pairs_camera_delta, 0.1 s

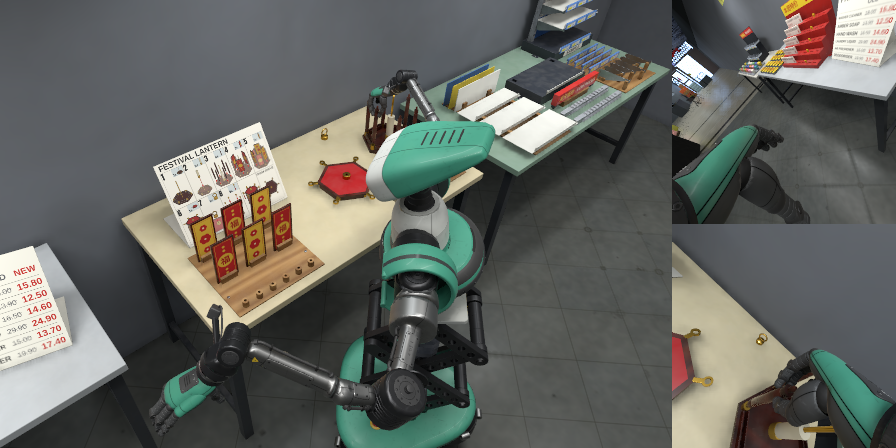R 164 -445 2106, -3 71 70, -76 -47 44, 10, tips 15 35 124, 24 60 125, 6 60 125, -10 41 60, -21 40 54. L -290 364 1041, -4 72 69, 94 -21 27, 96, tips 15 12 123, 21 -106 124, 4 -106 125, -13 -107 122, -28 -104 102. Base. Camera 1323, 3 -72 -69

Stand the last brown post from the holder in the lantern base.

R: position x=+1 y=+7 z=+6 grip=-10 thumb thumb_x=+0 thumb_y=+4 thumb_z=-1 index index_x=+0 index_y=-2 index_z=-1 middle middle_x=+0 middle_y=-2 middle_z=-1 ring ring_x=+0 ring_y=+0 ring_z=+1 little little_x=+1 little_y=+0 little_z=+0 | L: position x=+0 y=+0 z=+0 | base forward=+0 left=+0 turn_left=+0.0
